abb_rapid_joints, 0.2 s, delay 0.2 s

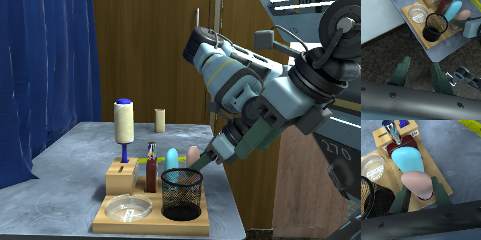R joints 150 14 -114 127 -111 99 -37, 479 -112 77, 62 -37 -69, -52 -85 -1, 40. L joints 143 62 -80 122 108 -70 5, 479 173 224, 30 -51 -80, -86 -51 0, 42. Torso joints 250. Base. Camera 712 589 373, -26 -94 -24, -96 27 3
T_ROB_R: MoveAbsJ [150.1,14.0,-114.0,127.1,-110.9,98.8,-37.1], vmax, fine, tool0;
T_ROB_R: g_MoveTo 39.7;
T_ROB_L: MoveAbsJ [143.0,61.6,-79.6,122.3,107.6,-70.0,5.0], vmax, fine, tool0;
T_ROB_L: g_MoveTo 41.6;
Set_torso [250.5];
Set_base [0.0,0.0,0.0];

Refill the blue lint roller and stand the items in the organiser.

T_ROB_R: MoveAbsJ [149.3,13.7,-114.7,127.1,-111.8,98.7,-36.4], vmax, fine, tool0;
T_ROB_R: g_MoveTo 38.0;
